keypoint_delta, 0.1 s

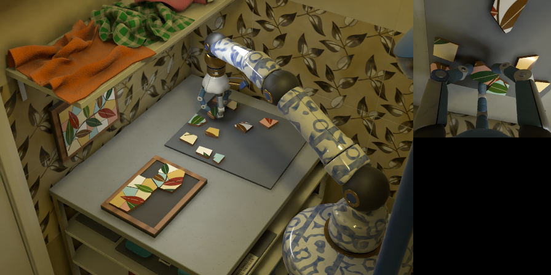R 23 1165 1512, 0 100 0, -70 0 -71, 38, tips 0 -27 147, 24 14 146, -23 13 147. Base. Camera 1206, -1 65 76, 100 1 0

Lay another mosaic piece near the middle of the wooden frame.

R490488475492500490509501516t500503499i495497498m506497498 B500500500
